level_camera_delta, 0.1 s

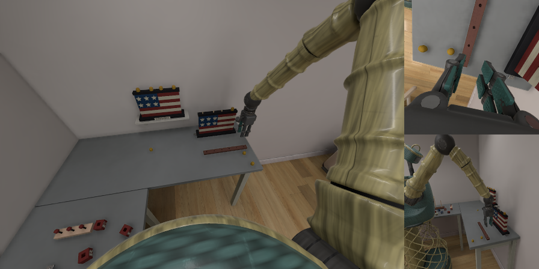R 262 586 634, -1 100 0, -18 0 98, 34. Base. Head -12 44. Camera 726, 0 69 72, 100 0 0

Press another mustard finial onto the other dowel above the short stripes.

R511541464500500500500 B500500500
